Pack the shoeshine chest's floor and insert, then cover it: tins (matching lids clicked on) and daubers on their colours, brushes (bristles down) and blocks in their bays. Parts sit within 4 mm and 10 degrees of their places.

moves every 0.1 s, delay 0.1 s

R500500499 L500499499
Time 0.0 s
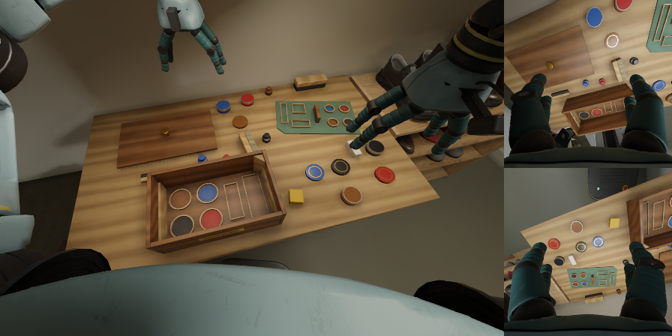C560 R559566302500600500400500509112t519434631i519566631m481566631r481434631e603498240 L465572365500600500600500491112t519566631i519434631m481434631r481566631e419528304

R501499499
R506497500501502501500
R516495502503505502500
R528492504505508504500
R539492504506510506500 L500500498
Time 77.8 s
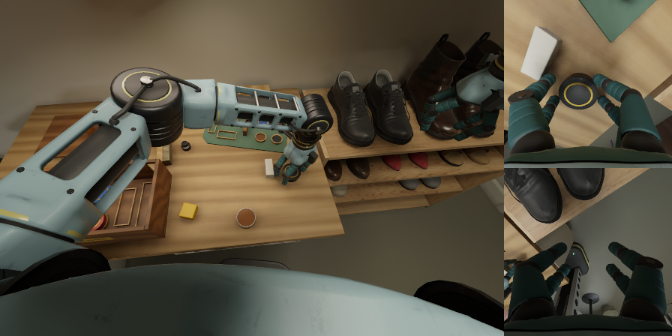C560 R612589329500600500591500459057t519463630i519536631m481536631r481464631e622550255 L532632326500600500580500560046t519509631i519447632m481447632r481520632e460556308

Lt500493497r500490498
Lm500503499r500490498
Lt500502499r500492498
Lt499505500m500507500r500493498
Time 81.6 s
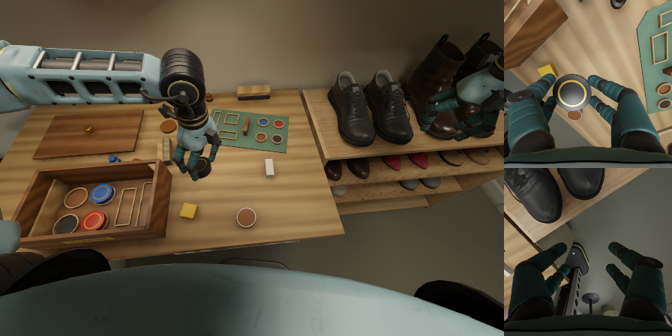C560 R612589329500600500591500459057t519463630i519536631m481536631r481464631e623550255 L463604318492600499548505588044t518507630i519447632m481445630r481508631e393539292

L434492484500486505500
L434492483500486505500
L435491481500486505500
L435491480501486505500
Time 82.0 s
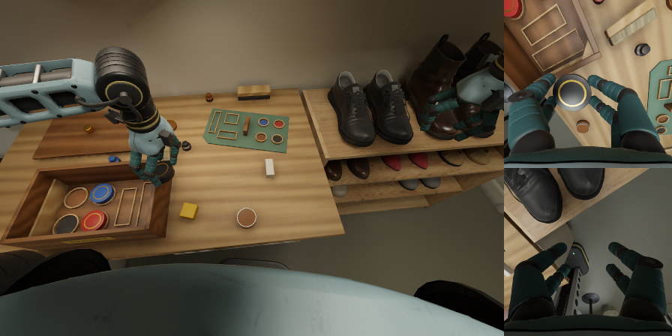C560 R612589329500600500591500459057t519463630i519536631m481536631r481464631e623550255 L443602313488599498534506594044t518507630i519447632m481445630r481508631e382542278

L436491479501486505500
L436492478501487504500
L437492477501487504500
L437492476501488504500e496524439
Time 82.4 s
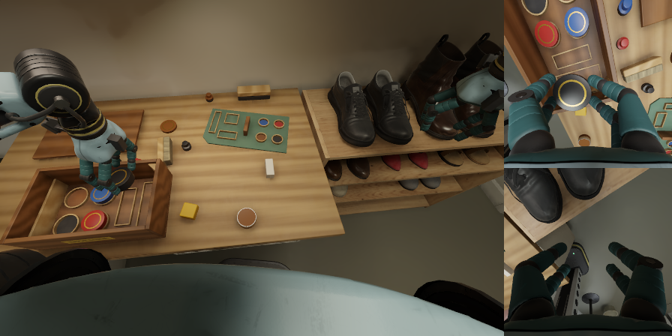C560 R612589329500600500591500459057t519463630i519536631m481536631r481464631e623550255 L421599307485599498518505598044t518507630i519447632m481445630r481508631e373549256

L437492475501488504500e502522443
L437493475500489504500e505513447
L437496475500490504500e508500450
L438498476500491504500e509489453
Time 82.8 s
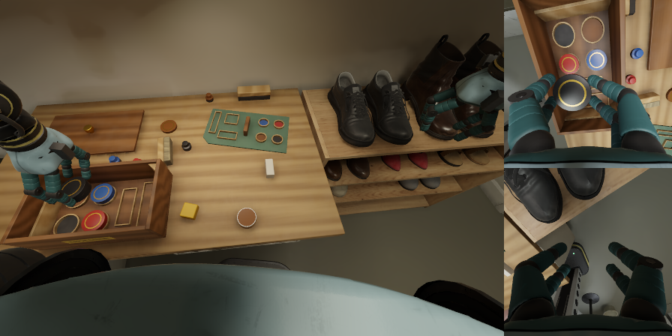C560 R612589329500600500591500459057t519463630i519536631m481536631r481464631e623550255 L396596298482598497503504600044t518507630i519447632m481445630r481508631e373557231

L443503478501492504500e510482457
L450509481501493503500e510482467
L464517486501495503500e507484477
L477522491500497502500e504490487
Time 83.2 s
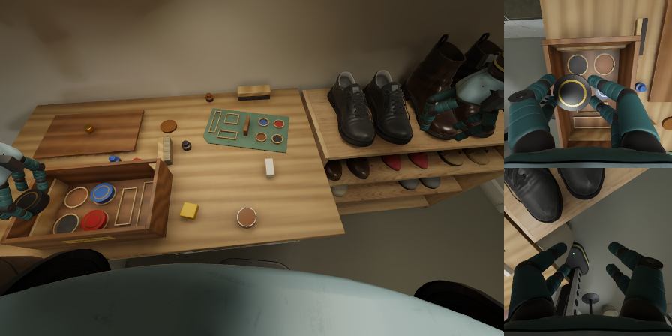C560 R612589329500600500591500459057t519463630i519536631m481536631r481464631e623550255 L379597292480598496494503600044t518507630i519447632m481445630r481508631e376552220

L489521495500498502500e501495494
L495515497e500499498
L499508498
L500504498
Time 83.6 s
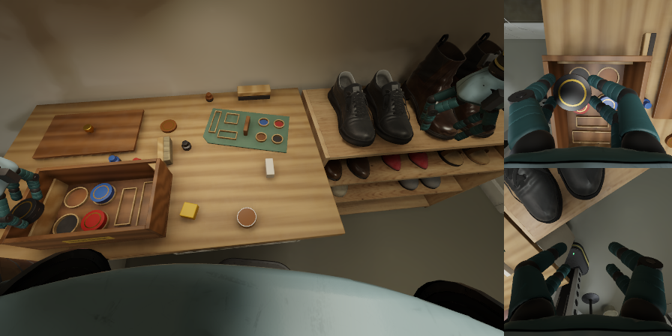C560 R612589329500600500591500459057t519463630i519536631m481536631r481464631e623550255 L373604290478597496491502600044t518507630i519447632m481445630r481508631e377550216

hold
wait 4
L501499499
hold
hold
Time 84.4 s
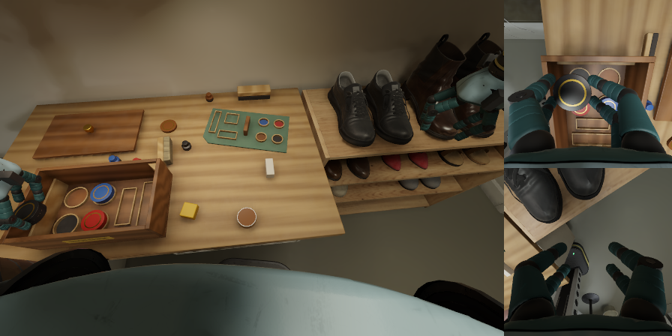C560 R612589329500600500591500459057t519463630i519536631m481536631r481464631e623550255 L373605290478597496491502600044t518507630i519447632m481445630r481508631e377550216

hold
L501500499500500502500
L502501499500500504500
L503502499499501507500
L503503499499501508500
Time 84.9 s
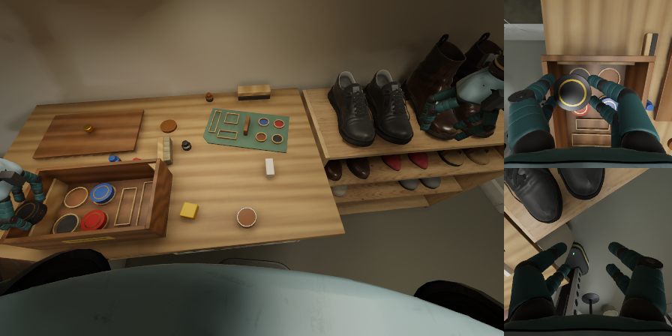C560 R612589329500600500591500459057t519463630i519536631m481536631r481464631e623550255 L374605290476597496491502600044t518507630i519447632m481445630r481508631e377549216

L503511499
L502520499499500503500
L501530499
Re500499500 L500536499e497501507
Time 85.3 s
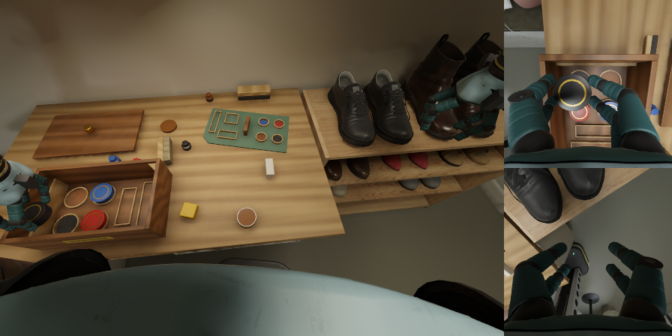C560 R612589329500600500591500459057t519463630i519536631m481536631r481464631e623550255 L374610290468595494491503600044t518507630i519447632m481445630r481508631e376548219

L500538499
L500536499501500500500
L500529499
L501522498
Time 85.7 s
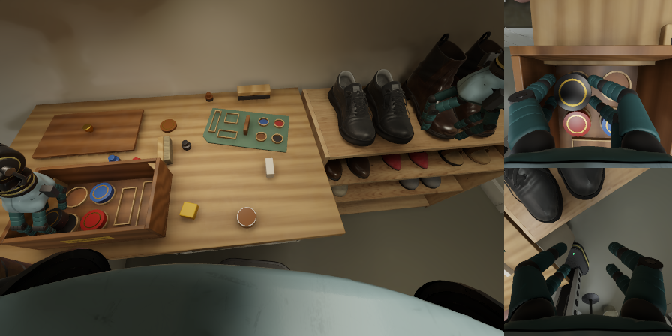C560 R612588329500600500591500459057t519463630i519536631m481536631r481464631e623550255 L374623290468595494491503600044t518507630i519447632m481446630r481508631e375548222

L501516499t501498500m500497500r500500499
L499512499m500495500r500503500
Lm500495500r500505501
Lm500496500r500505501
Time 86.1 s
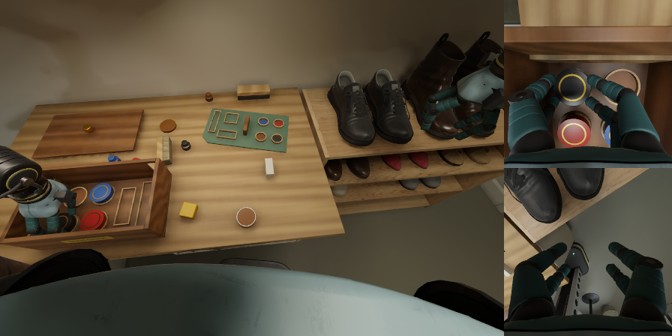C560 R612588329500600500591500459057t519463630i519536631m481536631r481464631e623550255 L374628290468595494491503600043t519505630i519447632m481445631r481505629e374548224

Li500500499m500499500r500503501
Li500501499m500502500r500500501
Lm500503500r500497500
Lm500503500
Lm500503500r500496499
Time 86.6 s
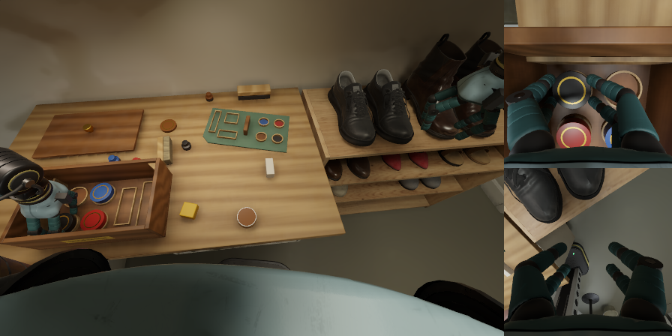C560 R612588329500600500591500459057t519463630i519536631m481536631r481464631e623550255 L374629290468595495491503600042t519505630i519447631m481445631r481507630e374548224

Lm500505501r500495498
Lm500507501r500493497
Lm500508501r500492496
Lm500509501r500491495
Lt500510501i500498500m500506501r500504499
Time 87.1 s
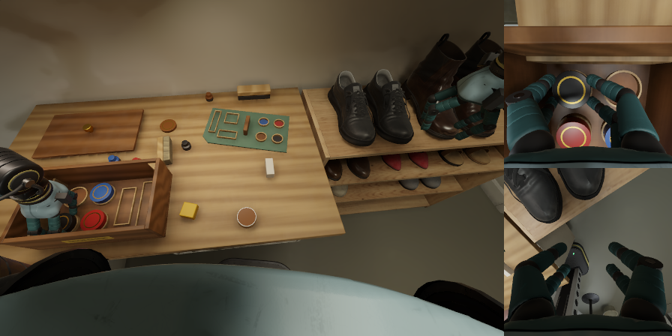C560 R612588329500600500591500459057t519463630i519536631m481536631r481464631e623550255 L374629290468595495491503600042t519505630i519447631m481446631r481505629e374548224

Lm500505501r500507499
Lm500503502r500507500
Lm500500501r500510501
Lm500498501r500506502
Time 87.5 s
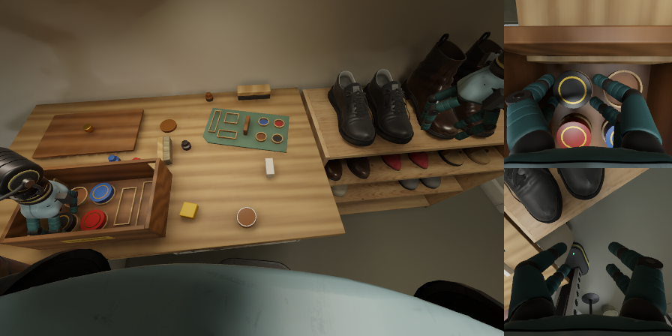C560 R612588329500600500591500459057t519463630i519536631m481536631r481464631e623550255 L374629290468595495491503600053t519515631i519446631m481446632r481512629e374548224

Lm500496500r500503502
Lm500496499r500500501
hold
L500500499m500500499
Lr500500501
Lm500502500
